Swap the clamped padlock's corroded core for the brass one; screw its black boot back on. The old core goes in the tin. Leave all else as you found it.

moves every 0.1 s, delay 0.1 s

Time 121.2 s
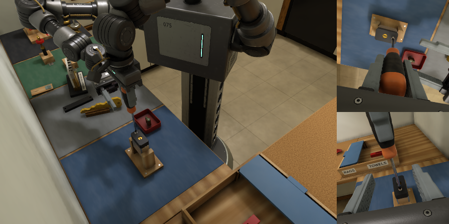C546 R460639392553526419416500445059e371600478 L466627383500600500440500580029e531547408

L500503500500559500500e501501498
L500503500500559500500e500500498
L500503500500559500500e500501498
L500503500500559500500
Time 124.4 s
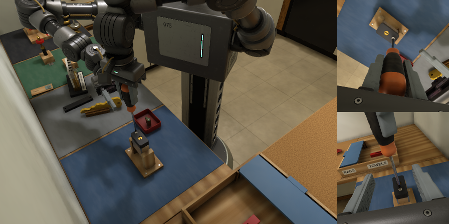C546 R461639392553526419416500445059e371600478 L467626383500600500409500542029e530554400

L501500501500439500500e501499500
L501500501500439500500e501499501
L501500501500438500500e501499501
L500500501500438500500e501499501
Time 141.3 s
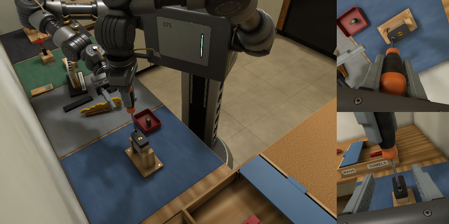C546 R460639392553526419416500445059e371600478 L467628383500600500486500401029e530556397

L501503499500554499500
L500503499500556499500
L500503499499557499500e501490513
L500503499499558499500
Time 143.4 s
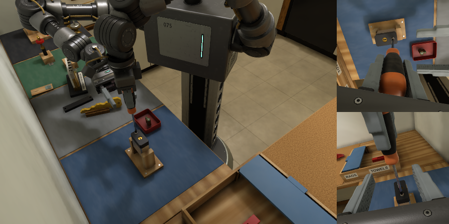C546 R461635392554519418416500445059e370603480 L466628383500600501476499597029e531548407

R512480482488500493500e507520477 L500487500499488500500
R514492479e511509474 L501487500500478500500
R514497481 L501488499501477500500
R511500486500500499500 L501491499500483500500
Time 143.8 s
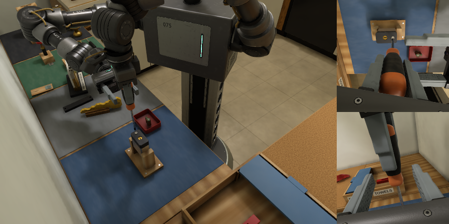C546 R464627387555501416416499445059e371610472 L466624383500600500464500593029e531547409

R506500492 L500495500500491500500
R502500497 L500498501
hold
hold
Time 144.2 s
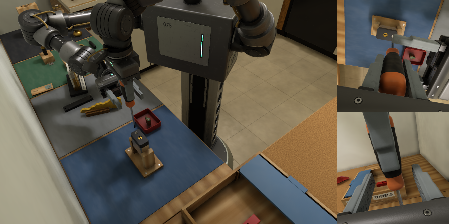C546 R468626381555500416416500445059e374611467 L466621383500600500445500584029e531547409

hold
R501500500500500500460
R501500500500500500460
R500500500500500500460
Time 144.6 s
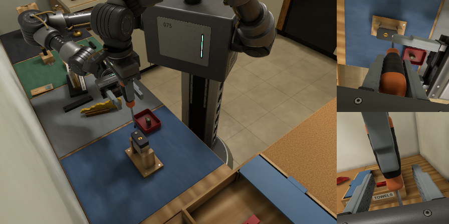C546 R468626381555500416416500445059e374611467 L467621383500600500445500584029e531547409

hold
R500500500500500500460
R500500500500500500470
hold
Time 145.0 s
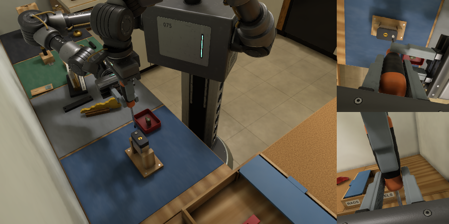C546 R468626381555500416416500445027e374611467 L466621383500600500446500584029e531547409

hold
hold
hold
L500500500500500500531
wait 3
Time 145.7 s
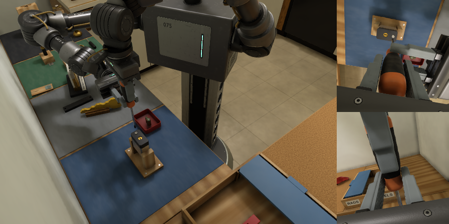C546 R468626381555500416416500445026e374611467 L466621383500600500446500584040e531547409

hold
R501499500
L506500504
L516500511
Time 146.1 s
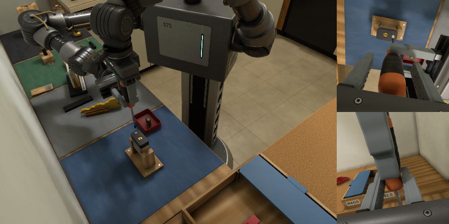C546 R468626381555500416416500445026e374611467 L466621383500600500446500584060e531547409

L530499516
L543499518
R497505504503499503500 L552499510
R489514509509496507500 L554500495
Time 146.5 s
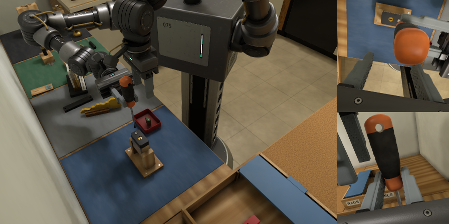C546 R468627381555500417417500445026e374611467 L480621389500600500446500584060e543543406

R482523515515489513500 L553500482e547498485
R477531519521481519500 L550500477e545504482
R476534522524475524500 L550500474e544509480
R478534522524473527500 L551500474e542512480
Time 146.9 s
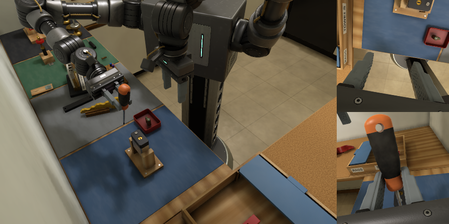C546 R460637388567531432429498429026e372599477 L502621382499600500446500584060e564542400

R481533521520471529500 L550501474e540512484
R482533520517470531500 L548501475
R482532519513469532500e538463464 L540500479
R482531518509468533500e543468460 L529499485
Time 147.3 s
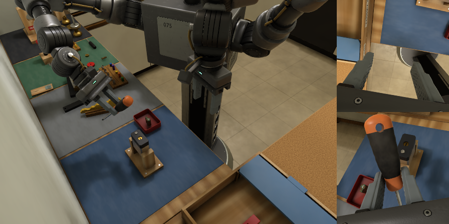C546 R452651397564573475464499407026e379582473 L522622371499600501446499584060e581546393

R481533517505466533500e545475459 L517500492
R481534515501465533500e545483460 L507500497
R480538513497463531500e538494464
R480542511494461527500e530501469
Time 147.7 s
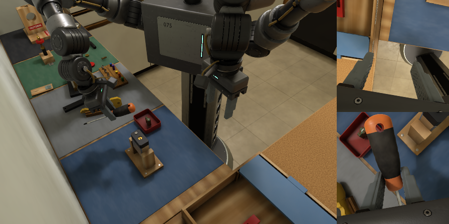C546 R445663403534594501505499400026e396571457 L528622367500600500446500584060e587547393

R481548509493462519500e515516473
R485551505496468509500e502529477
R489549501499478503500
R493539498500489501500
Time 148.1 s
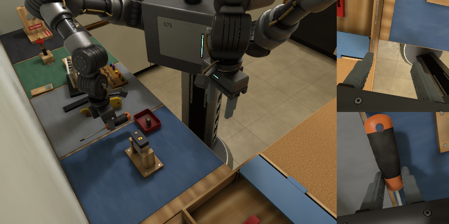C546 R437684407505600504557500418026e403577446 L528621368500600500446500584060e587547393

R497527498
R500516500
R501509501
R501505501
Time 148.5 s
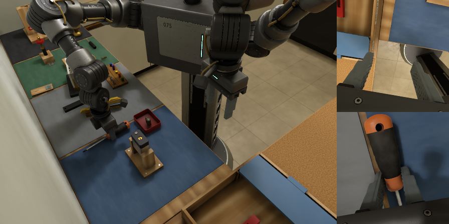C546 R436695406504600504562501421026e402586442 L528621367500600500446500584060e587547393

R500502500
hold
hold
R500501500500500500533
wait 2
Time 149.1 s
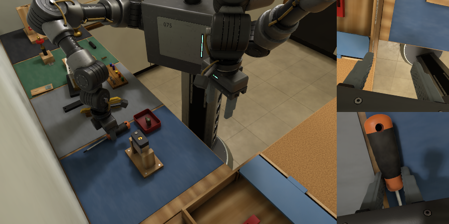C546 R436695406504600504562500421026e402587441 L528621368500600500446500584060e587547393

hold
hold
hold
R500493500
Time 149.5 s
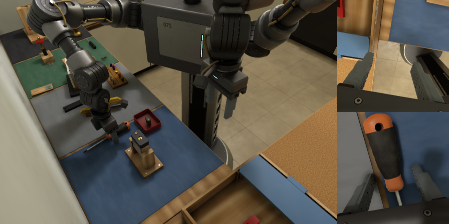C546 R436696406504600504562500421059e402587441 L528621367500600500446500584060e587547393

R501480500
R502464501 L500500500
R503450503
R503442503
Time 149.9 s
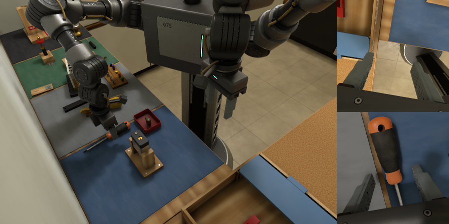C546 R436688406504600504562500421059e402582444 L528622367500600500446500584060e587547393

R502439504e507459526
R497441508e504462531
R488445515e498466537
R479454524e489473543
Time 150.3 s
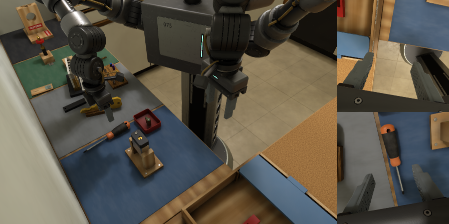C546 R437663408504600504562500421059e404565455 L528622367500600500446500584060e587547393

R469464533e482479548
R464473537e479487549
R464478537
R470484531e478501538
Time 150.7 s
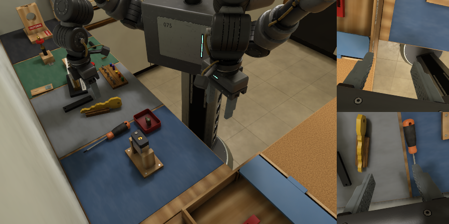C546 R426647420505600503562500421059e398556474 L528621367500600500446500584060e587547393

R477489523e482505527
R486493514
R494497505
hold
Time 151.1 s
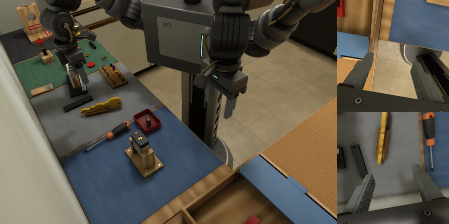C546 R416642431505600503562500421059e391557487 L528621368500600500446500584060e587547393

R500500499500500500500
R500500500
hold
hold
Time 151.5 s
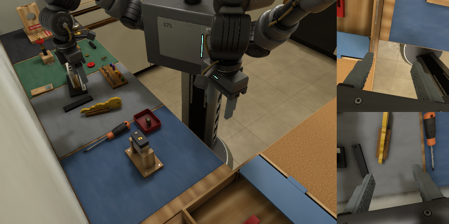C546 R416641431505600504562500421059e391557487 L528622367500600500446500584060e587547393

hold
hold
hold
hold
